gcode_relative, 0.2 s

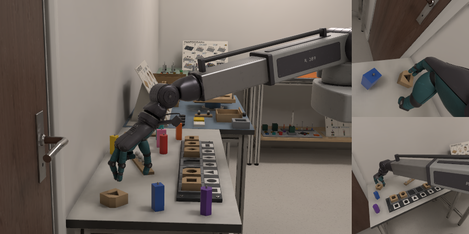R 722 401 82, 0 -1 -100, 81 58 -1, 69, tips 15 5 123, 24 89 123, 6 89 123, -8 31 78, -18 32 70. Base. Camera 569 1588 504, 3 -98 -22, -100 -3 2

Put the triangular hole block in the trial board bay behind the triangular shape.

G91 G1 X34.0 Y14.3 Z-0.8 A0.3 B-0.2 C7.3 S69.4
